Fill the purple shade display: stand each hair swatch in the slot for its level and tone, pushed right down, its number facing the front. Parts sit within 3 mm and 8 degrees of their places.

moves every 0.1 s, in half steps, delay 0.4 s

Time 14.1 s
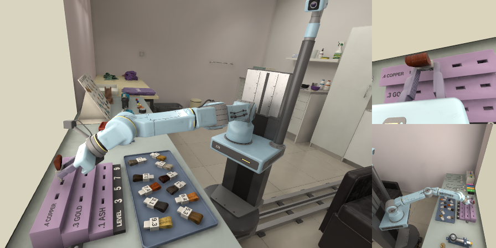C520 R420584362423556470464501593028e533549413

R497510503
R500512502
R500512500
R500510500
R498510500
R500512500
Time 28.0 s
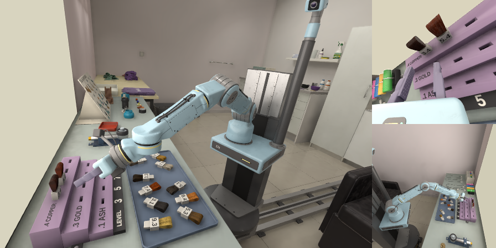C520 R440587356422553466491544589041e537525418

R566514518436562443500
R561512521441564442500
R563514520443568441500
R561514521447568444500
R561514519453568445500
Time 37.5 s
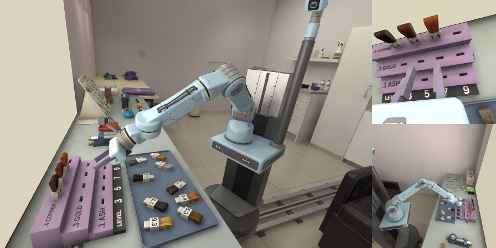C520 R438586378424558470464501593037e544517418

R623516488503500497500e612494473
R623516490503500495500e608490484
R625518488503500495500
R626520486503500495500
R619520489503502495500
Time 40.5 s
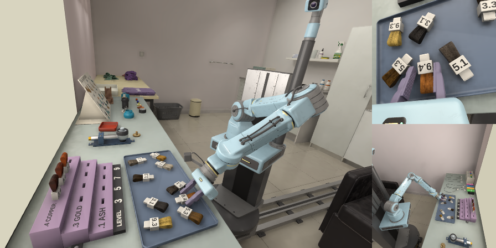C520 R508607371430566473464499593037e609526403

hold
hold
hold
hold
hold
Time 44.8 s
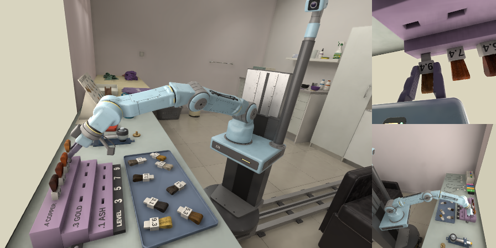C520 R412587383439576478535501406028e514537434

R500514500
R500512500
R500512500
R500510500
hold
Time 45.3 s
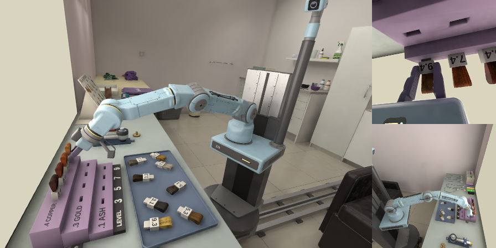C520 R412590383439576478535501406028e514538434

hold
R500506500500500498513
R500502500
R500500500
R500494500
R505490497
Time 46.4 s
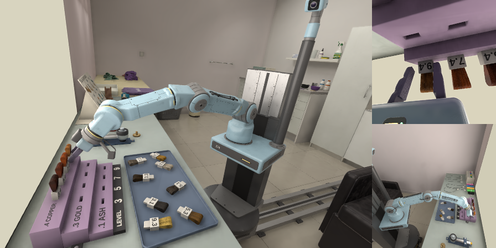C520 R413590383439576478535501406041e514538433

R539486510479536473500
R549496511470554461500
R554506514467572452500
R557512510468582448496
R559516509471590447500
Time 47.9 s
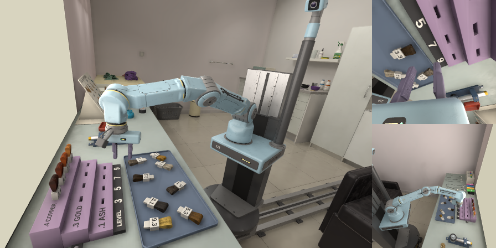C520 R451589390502600497400502499037e523530427

R553518511541586472500
R545520510538572477500
R536522506532554484500
R524520503522534491500
R512516503511518494500
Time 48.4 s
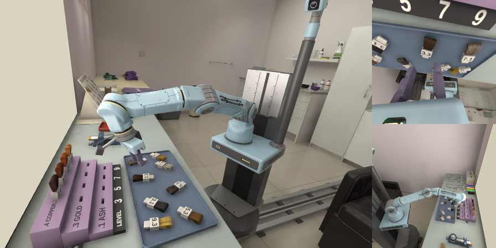C520 R467593393536593507443515581037e522537425

R506508501505508497500
R502502500
hold
hold
R500510500
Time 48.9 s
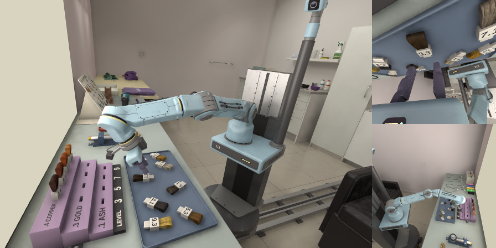C520 R474598394549586511478500598037e523543423

R500520500
R500528500
R500532500
R500530500
R498524500
R500512500e501514494
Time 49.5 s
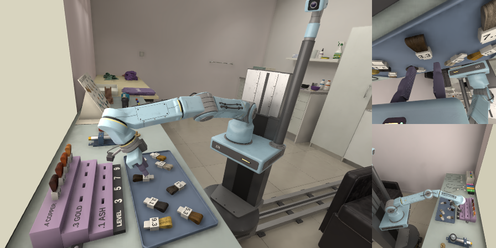C520 R474600394550586511479499598037e523544423

R500508500
hold
hold
R500498502500500500483
hold
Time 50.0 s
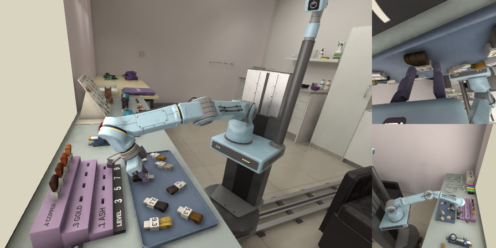C520 R474607394549586511479499598037e523549422

R500500500
hold
hold
hold
hold
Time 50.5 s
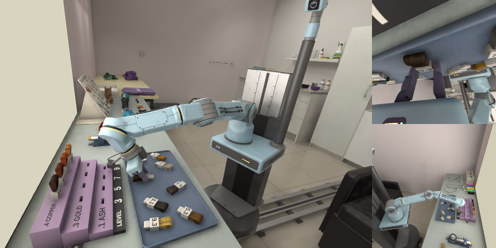C520 R474607394549586511479499598029e523549421

hold
R500494500
R500484500
R500472500
R498466498500500502500
R490464490496500509500
R482464480491500521500
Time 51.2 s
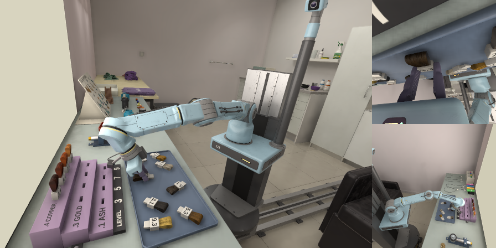C520 R474607394549586511479499598028e523549421

R467470464486498538500
R454476449480496553500
R447478442476496562500
R445482441476496564500
R443484441477494567500
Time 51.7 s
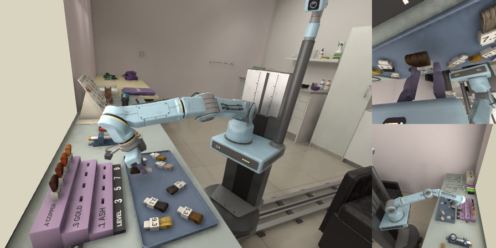C520 R472598392543590509479501598028e525543421

R441486440479494567500
R442486436479496569500e565536457
R441488434479496571500e560558458
R441490434480496573500e551566464
R441492440481498572500e536572473
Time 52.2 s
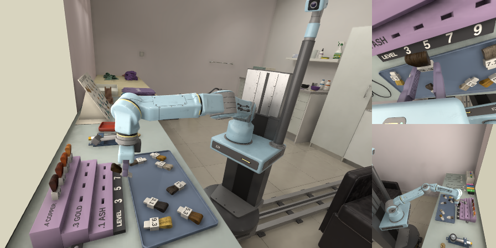C520 R458593377489599490472506596028e540538411

R448500446484498564500e520572484
R465508462490498545500e508552493
R480508479494500527500e502528498
R492506490e500512500
R499504496499500504500e502504500
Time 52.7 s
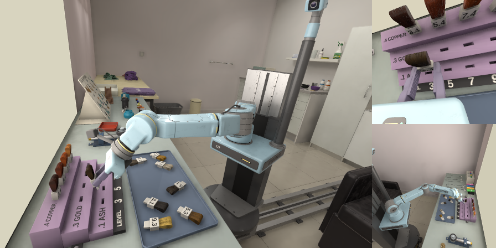C520 R442589361433570473466503594028e553552402

Re500502498
hold
hold
hold
hold
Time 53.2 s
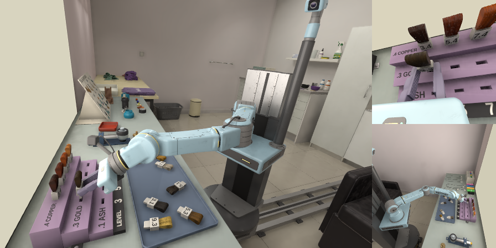C520 R437591355419551470465500594028e554559401

R498502502
R498506502
R500510502
R500510500
R500512498
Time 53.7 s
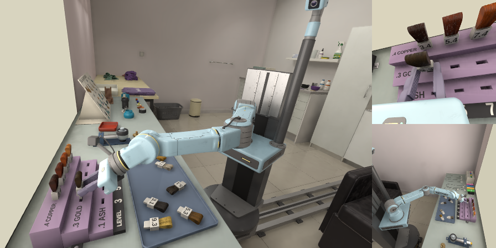C520 R437591355419551470465500594028e554559401

R500512500
R500512500
R500512500
R500514500
R500514500
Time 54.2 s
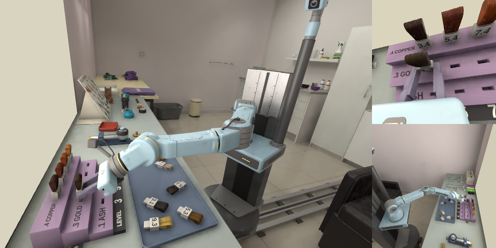C520 R436593355419551470465500594028e553561401

R500512500
R500510500
hold
hold
R500504500502500498513
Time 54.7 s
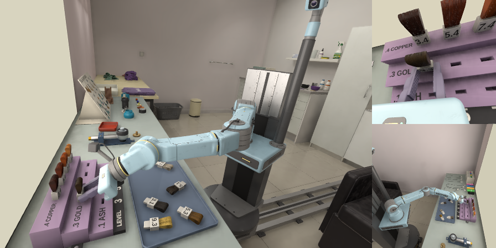C520 R436596355419551470465500594028e553562401

R500500502
hold
R500496502
R503494507
R508488512
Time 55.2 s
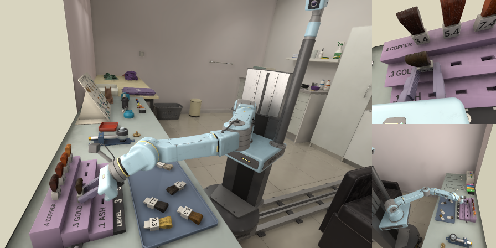C520 R436597355419550470465500594029e553562401

R520482510504498501500
R535482508514494503500
R556482504536486506500e555486481
R573484501558478506496e571488483
R589490497578468507500e575488483
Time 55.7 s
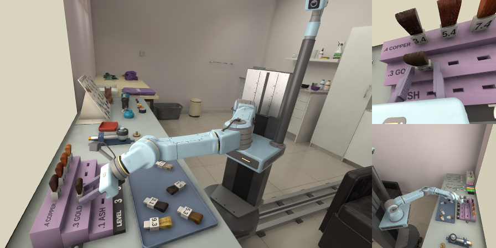C520 R437595357419551470465500594041e555560401

R598498492593460506500
R601500489600454501500
R599506489601452497500
R597506488598448492500
R597506486597444486500
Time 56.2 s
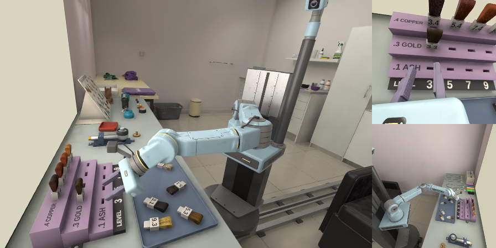C520 R453591357421558478451462578037e570556397

R597506488594442481500
R595508488591442477500
R591508487586442473500
R588510488580442470500
R574514489566452471500
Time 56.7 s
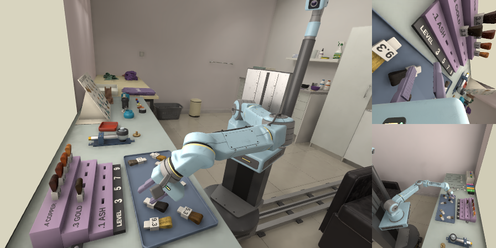C520 R480592354430571502429430491037e586550395

R557516492548462476500
R536518495532476482500
R521514496517486489500
R506510499507494495500
hold
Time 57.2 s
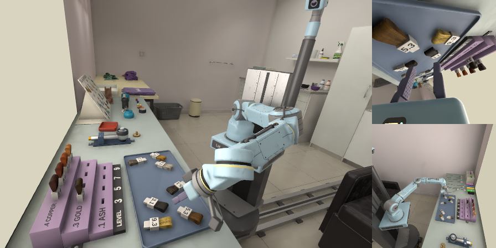C520 R504595351442577525443483419037e591544396

hold
hold
R500510500
R500520500e501518496
R500528500
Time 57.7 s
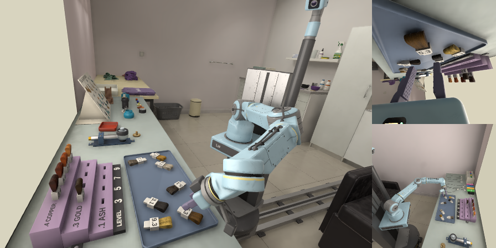C520 R509598350445578530454501411037e591545396

R500530498
R500528498
R500524500
R500514500
R500506500
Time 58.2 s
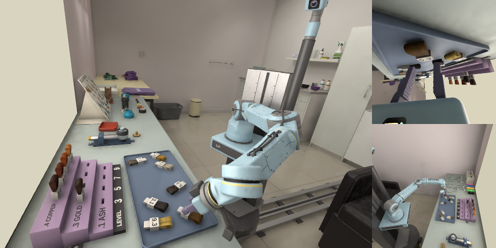C520 R509602350445578530453501412037e591548395

hold
R500502500500500500483
hold
R500500500
hold
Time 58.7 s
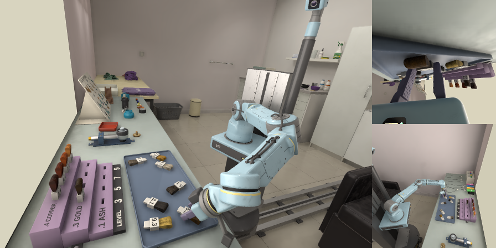C520 R509607350445578530454501411037e590551395

hold
hold
R500500500500500500490
hold
hold
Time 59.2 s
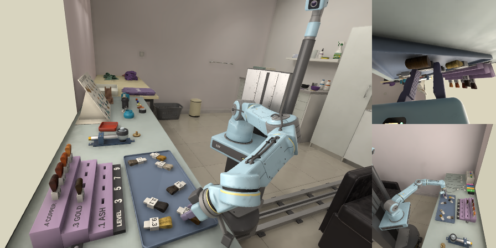C520 R509607350445578530454501411028e590551395

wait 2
R500492500
R500482500
R498472502502496498500
R491466504507488497500
R474462507516468493500
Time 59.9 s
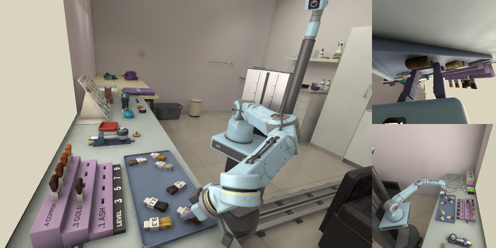C520 R509607350445578530454501411028e590551395

R459464510527448487500
R443468516538428486500
R435474519544414485500
R432480520550410488500
R430486520553408491500
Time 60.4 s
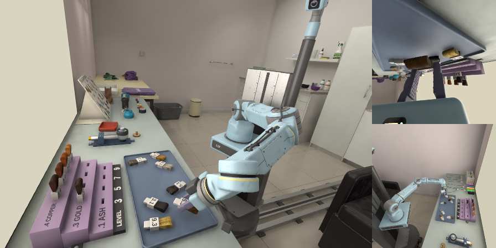C520 R505598351444578527470511405028e590545396

R431490518554408495500e457458519
R430490520554408497500e453460520
R430492520555410500500e445460525
R428490519558410504500
R431490518558412508500
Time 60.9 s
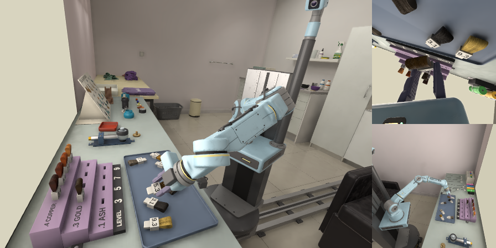C520 R487593356437577513547551428028e580530400

R433490518559412511500
R430492522561412513500
R428492521562412515500
R428492519561416519500
R426492519562418524500
